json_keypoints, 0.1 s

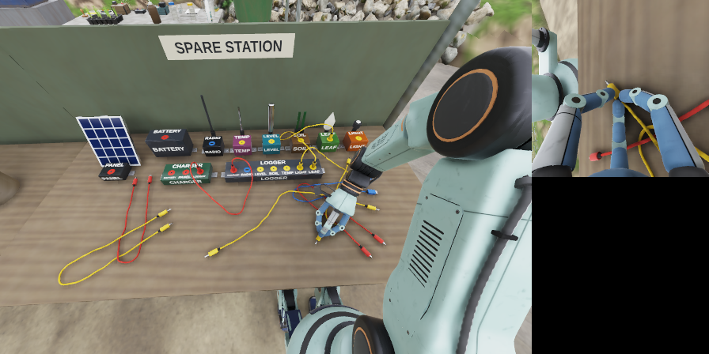R 239 12 12, -55 47 -69, 53 -44 -72, 7, tips 0 -18 147, 9 2 144, -8 2 144. Base. Head -3 54. Camera 57 206 581, 58 -3 -81, -5 -100 0
{"arm": {"points": [305.0, -44.5, 95.6, 232.1, 17.8, 22.2, 246.7, 5.6, 2.5], "thumb": [0.0, -17.8, 146.9], "index": [8.8, 1.6, 144.0], "middle": [-8.2, 1.6, 143.8]}, "base": [0.0, 0.0, 0.000], "head": [-0.050, 0.949]}

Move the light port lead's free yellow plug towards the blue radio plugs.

{"arm": {"points": [305.2, -44.6, 95.8, 234.2, 16.1, 19.8, 244.9, 7.1, 5.2], "thumb": [0.0, -17.7, 146.4], "index": [-3.1, 1.3, 138.9], "middle": [3.9, 2.2, 137.6]}, "head": [-0.052, 0.947]}
